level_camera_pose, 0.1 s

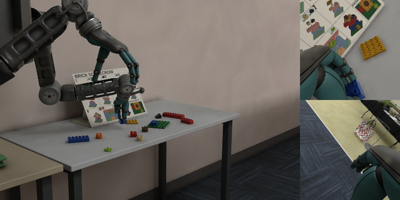R -98 171 1129, 0 100 0, 97 0 -25, 96, tips 15 -12 123, 21 106 124, 4 106 125, -13 107 122. L -137 512 2021, -1 100 0, 35 0 -94, 26, tips 15 -25 124, 24 -66 126, 6 -67 125, -10 -41 59. Base. Camera 1308, 0 20 98, 100 0 0
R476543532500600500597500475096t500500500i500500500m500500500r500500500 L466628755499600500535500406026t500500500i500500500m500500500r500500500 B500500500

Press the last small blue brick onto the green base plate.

L477627763500600500520500402012t502478493i499511497m500511496r500499499
